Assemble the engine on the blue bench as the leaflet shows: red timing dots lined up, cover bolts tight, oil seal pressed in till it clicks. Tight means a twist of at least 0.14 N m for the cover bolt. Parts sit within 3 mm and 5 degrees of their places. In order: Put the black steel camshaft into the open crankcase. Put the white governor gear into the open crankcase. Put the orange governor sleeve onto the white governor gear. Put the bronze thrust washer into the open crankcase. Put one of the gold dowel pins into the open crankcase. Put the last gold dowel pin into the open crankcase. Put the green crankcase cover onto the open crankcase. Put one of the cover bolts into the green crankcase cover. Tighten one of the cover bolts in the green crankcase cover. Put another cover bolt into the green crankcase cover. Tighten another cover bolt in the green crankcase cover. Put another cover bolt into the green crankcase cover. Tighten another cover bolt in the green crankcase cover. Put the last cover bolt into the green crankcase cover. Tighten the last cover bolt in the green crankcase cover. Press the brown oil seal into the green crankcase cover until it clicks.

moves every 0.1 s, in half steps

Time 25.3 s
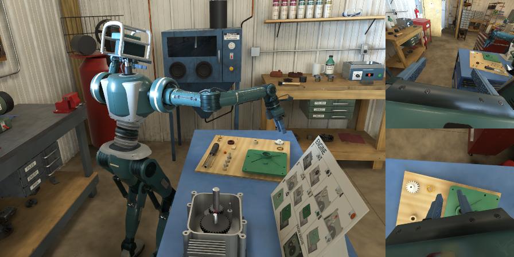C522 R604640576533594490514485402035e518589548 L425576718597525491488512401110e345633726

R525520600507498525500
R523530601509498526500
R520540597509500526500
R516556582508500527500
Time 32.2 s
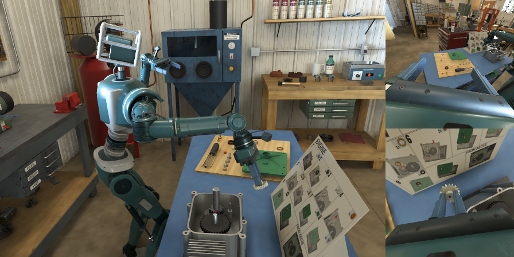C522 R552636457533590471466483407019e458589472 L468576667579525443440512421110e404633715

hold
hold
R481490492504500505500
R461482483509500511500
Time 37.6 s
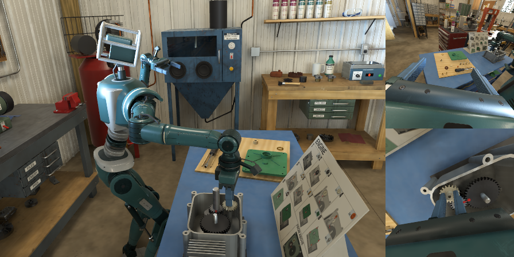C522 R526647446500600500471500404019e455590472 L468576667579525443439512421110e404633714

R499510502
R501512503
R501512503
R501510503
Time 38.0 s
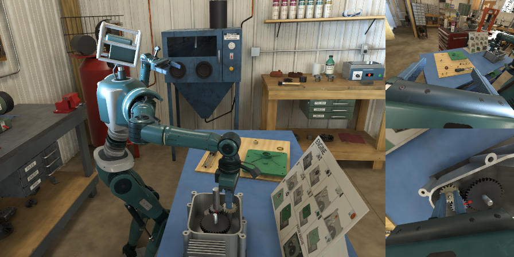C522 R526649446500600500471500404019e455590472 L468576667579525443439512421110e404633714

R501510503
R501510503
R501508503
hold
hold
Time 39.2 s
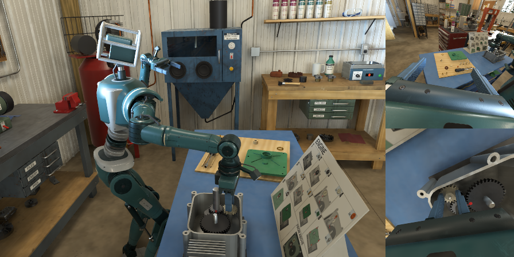C522 R526651446500600500471500404028e455590472 L468576667579525443439512421110e404633714

hold
R500498500
R500480500
R501454503
R505436518498498499500
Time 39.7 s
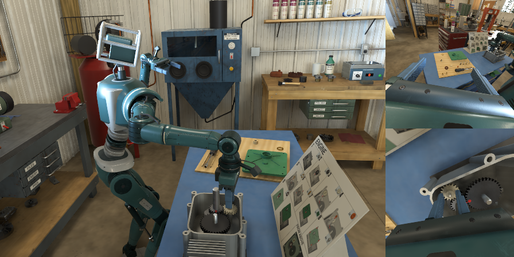C522 R526646446500600500471500404028e455589472 L468576667579525443439512421110e404633714

R513428538495498497500
R530444562490496490500e493492500
R547466579484496484500e500498500
R561484588480494479500e507504500
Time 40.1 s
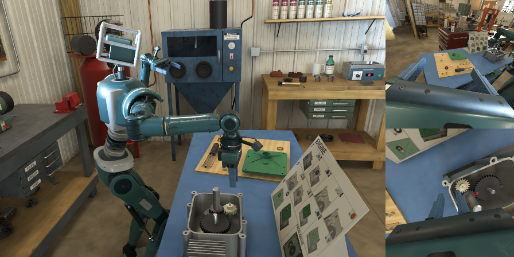C522 R532634458507599493473495404028e453587472 L468576667579525443439512421110e404633714

R568492588480494476500
R569498589484492474500
R568504588485492475500
R562506594490492479500
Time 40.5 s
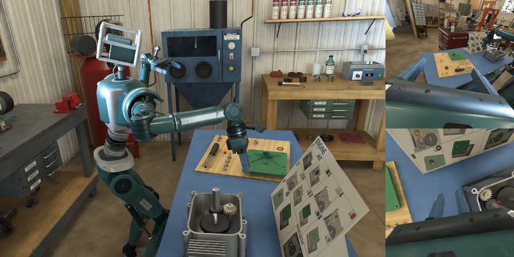C522 R546633477525595480476486404028e459588472 L468576667579525443439512421110e404633714

R554508598499492484500
R542512604505490489500
R531516607509490494500
R517518609509490497500
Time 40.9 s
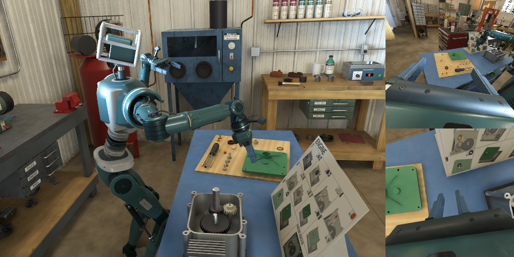C522 R555636499535592484481490402028e469590475 L468576667579525443439512421110e404633714

R506518611508490498500
R496518611508490498500
R487520610510490500500
R478522609512490501500
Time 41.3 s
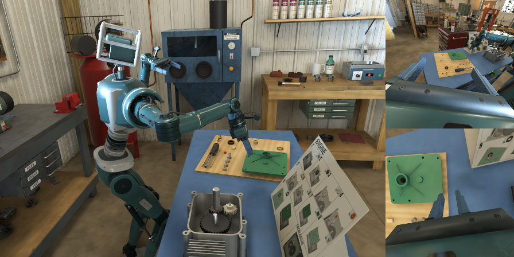C522 R555640523537593492488496401028e477592478 L468576667579525443439512421110e404633714

R472522607509490504500
R468524607509490511500
R464526604508492520500
R460528604506492526500
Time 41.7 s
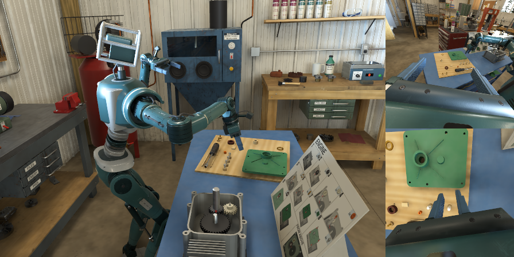C522 R548645545529596500495502400028e488597484 L468576667579525443439512421110e404633714

R458528602503492531500e574526558
R457532601500494532500e574522568
R461534599498494528500
R467542597497494522500
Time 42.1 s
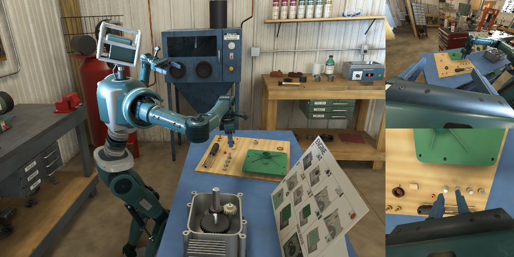C522 R539652567508600501499501400028e503602498 L468576667579525443439512421110e404633714

R475548592497496518500
R485552567
R493552539501498503500
R499536516
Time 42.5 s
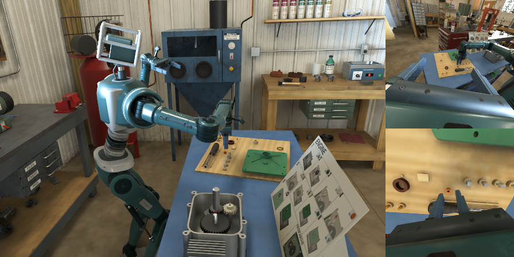C522 R535662582500600499502499400028e511608511 L468576667579525443439512421110e404633714

R499514504500500500500
R502502501
hold
hold
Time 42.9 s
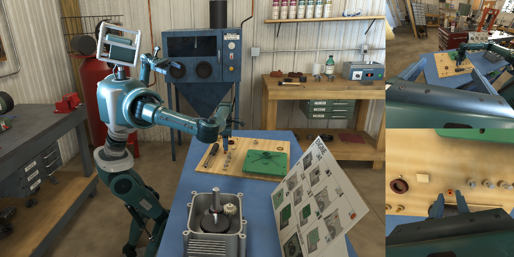C522 R535664582500600499502499400028e511609511 L468576667579525443439512421110e404633714

R498512499
R498524499
R498528499
R500524500
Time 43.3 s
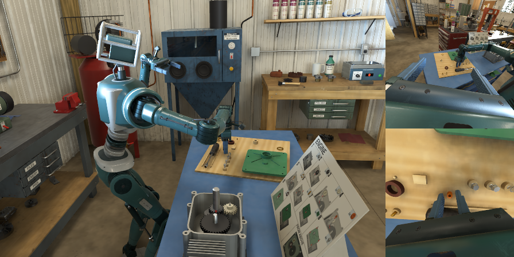C522 R535669582500600499502499400028e511610511 L468576667579525443439512421110e404633714

R500514500
hold
hold
R500500500500500500472
hold
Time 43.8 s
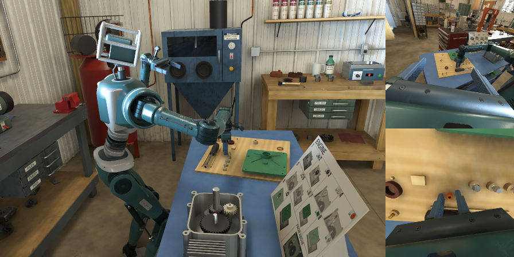C522 R535670582500600499502499400024e511611511 L468576667579525443439512421110e404633714

hold
hold
hold
hold
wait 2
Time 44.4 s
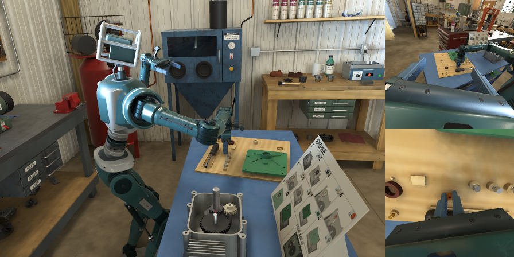C522 R535670582500600499502499400013e511611511 L468576667579525443439512421110e404633714

R500480500
R499458497
R503436482501500498500
R506426463503500495500
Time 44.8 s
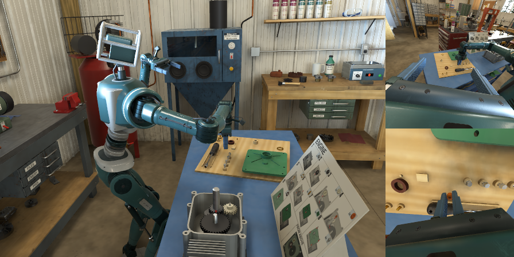C522 R535660580501600500502500400013e510608510 L468576667579525443439511421110e404633714

R516434435504502488500
R526448413502502480500
R534460402502502472500
R539466398502502470500
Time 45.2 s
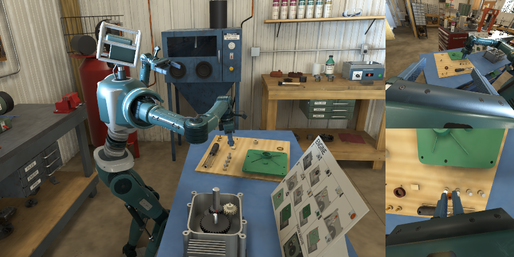C522 R541649561518598503500503400013e500602495 L468576667579525443439512421110e404633714

R541470399499504470500
R540472396495504472500
R540474394492504477500
R537476394491504484500
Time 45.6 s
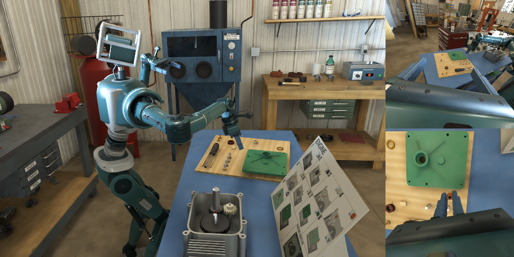C522 R550643539535594499498499400013e485595482 L468576667579525443439512421110e404633714

R532480393490504493500
R529482391490504498500
R521482388488506499500e464496482
R514482388489506502500e464496485
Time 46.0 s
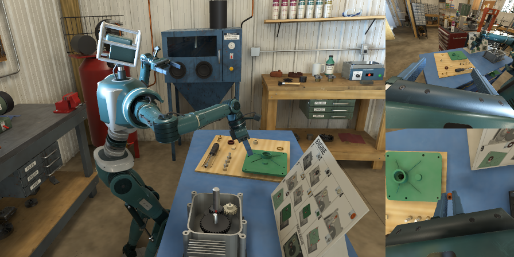C522 R556639516537593490495492400013e475592477 L468576667579525443439512421110e404633714

R504482389489506502500
R493484388488506504500
R481484390489506505500
R469486393493506510500
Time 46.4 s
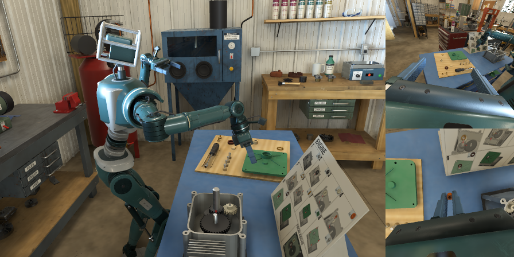C522 R553636492533593482491485402013e466589474 L468576667579525443439512421110e404633714

R456490399499504516500
R445492401504504522500e464496492
R438496406511504527500
R432498412515504527500
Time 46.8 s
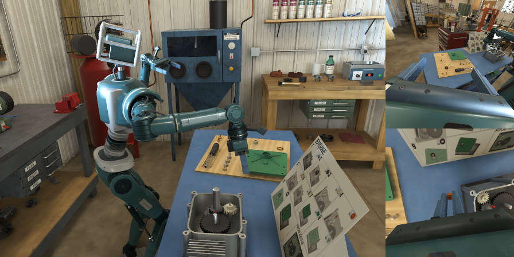C522 R541635471516598487491488401013e458588472 L468576667579525443439512421110e404633714

R431502413518502527500
R434506413518502523500
R443516410515502517500e491506499
R453526414509502511500
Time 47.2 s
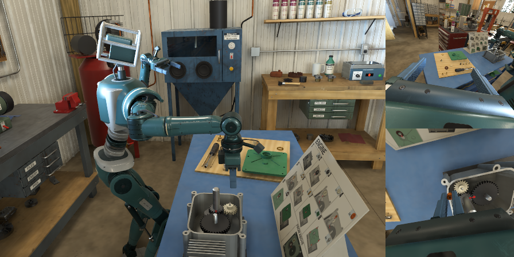C522 R528637452501600499490499400013e455587472 L468576667579525443439512421110e404633714

R472540439
R488546468
R498532489
hold
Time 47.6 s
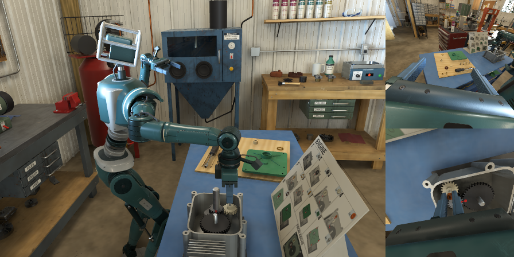C522 R525644446500600500490500401013e455588472 L468576667579525443439512421110e404633714

hold
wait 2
R501502498
R503504499502500501500
R503508499
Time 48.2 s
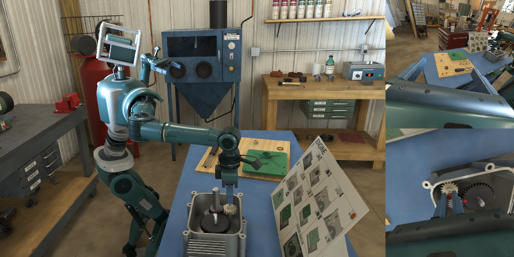C522 R526644446500600500490500401013e455588472 L468576667579525443439512421110e404633714

R503510499
R500510500
R500510500
R500510500
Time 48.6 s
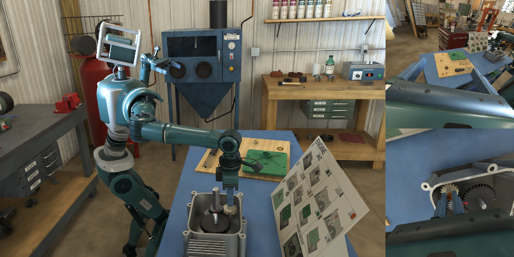C522 R526647445500600500490500401013e456589472 L468576667579525443439512421110e404633714

R502510501
R500510500
R500506500
hold
